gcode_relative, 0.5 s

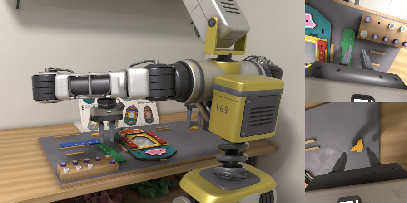R 504 -298 61, 0 0 -100, 0 -100 0, 58. L 346 242 93, -14 0 -99, 0 100 0, 28. Base. Camera -610 630 509, 83 -50 -25, -50 -86 7

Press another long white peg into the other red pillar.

T2 G91 G1 X-82.8 Y82.7 Z-10.8
